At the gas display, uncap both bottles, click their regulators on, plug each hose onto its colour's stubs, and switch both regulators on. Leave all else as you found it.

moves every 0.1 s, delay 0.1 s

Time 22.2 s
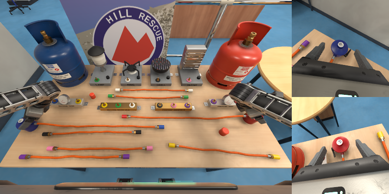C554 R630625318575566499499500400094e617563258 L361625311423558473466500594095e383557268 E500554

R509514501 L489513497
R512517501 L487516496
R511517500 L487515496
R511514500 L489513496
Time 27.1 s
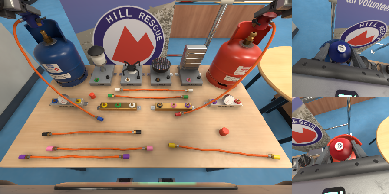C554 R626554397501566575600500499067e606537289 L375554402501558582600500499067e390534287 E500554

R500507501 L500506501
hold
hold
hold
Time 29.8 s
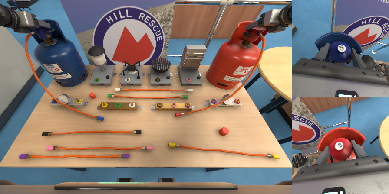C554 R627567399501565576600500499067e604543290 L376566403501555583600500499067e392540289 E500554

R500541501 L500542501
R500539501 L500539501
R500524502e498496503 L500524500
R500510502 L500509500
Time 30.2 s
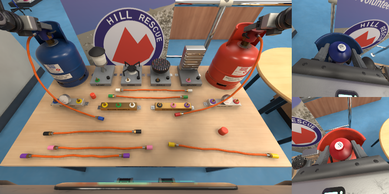C554 R627567400500561579600500500067e605546290 L376567405500551586600499500067e392543289 E500554

R500507502 L500506500
R500506502 L500505500
L500505500497501500500
hold
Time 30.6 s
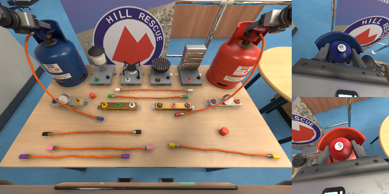C554 R627567398500566575600500500067e605543289 L376567403500556583600500500067e392541288 E500554

R500505502 L500504500
R500500502 L500503501496501500500
R500496502 L500501501495502500500
R500495502 L500500502
hold
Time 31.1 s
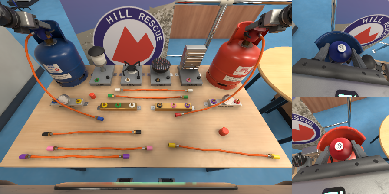C554 R626567398500567574600500500067e605542289 L375567403500559581600500500067e392540289 E500554

hold
R499498503501500500523 L500503502500502499523
R500500503 L500505502
R500500502 L501505501
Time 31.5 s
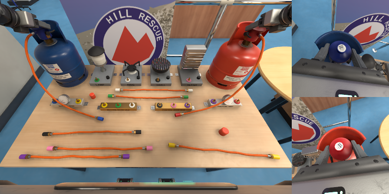C554 R626567398500567574600500500067e604542289 L375567403500560580600500500079e393540289 E500554

R500499498 L501500498
R501489493 L501490492
R500480487499500500497 L500481486499500500500e483492484
R495472478499498500500 L502474476497498500500
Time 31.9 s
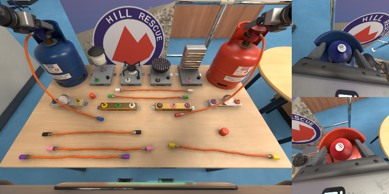C554 R626565397500567574600500500090e606542288 L376567402501560580600500498090e392540288 E500554

R489470472498494499491 L507473469494496500491
R479482469495488499500 L515485464488491499500
R468499469493482499489 L522502462481486498492
R461513469491478499500 L526515462477483497500
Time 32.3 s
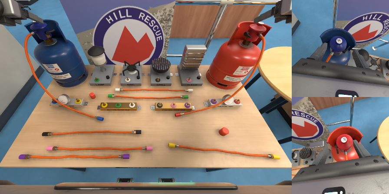C554 R620554384493571570599499511067e614542278 L380557388495570571600499508073e382534278 E500554

R458520469491476498490 L527521462476482496492
R457523468491475497500e507505487 L529524463476482494500
R458526468492474497490e506505488 L530527464476482493493
R459529467492475497500 L531528465476482491500
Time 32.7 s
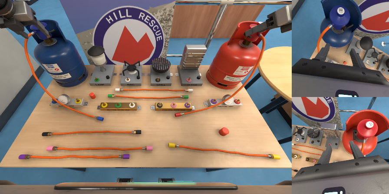C554 R605561373476578557592499540057e617544274 L390565373485588545595500531065e384533280 E500554

R460531467493476496494 L530529466477483490494
R461533469494477496500 L529530467479484489500
R463534470494478496496 L528531468481484488497
R464536471495479495500 L528532469482484487500e503511501
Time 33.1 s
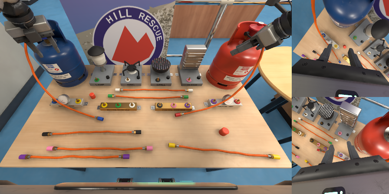C554 R586576357463586536569499572037e618548269 L404578357493599508583501556049e388537284 E500554

R465536473496480495500 L528533470483485486500
R467538474496481494500 L527533470485485486500
R468538475496482494496 L527533470487486486495
R468539475497482494500 L526534470488486485500
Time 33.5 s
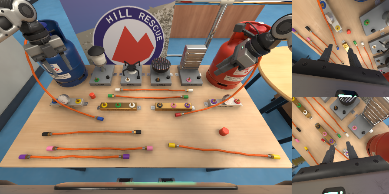C554 R573589347462590522549499587037e617552268 L414590346511599487570501571049e388541283 E500554

R468539475497482494500 L527535471488485484500
R468539476498482494500 L527536470489485484500
R469539476498481494496 L526536470490486485496
R470539477499481494500 L526537471491486485500
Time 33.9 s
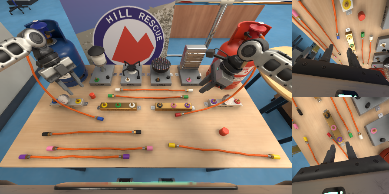C554 R558608335467594507520500598029e612560270 L427607331539588475551501586040e385552275 E500554

R471540478500481494500 L525538472492486484500
R473540480500482494500 L523539474493487484500
R477540482500484494500 L520538478494488486500e501517484
R487533489500489496500 L512532487497491490500
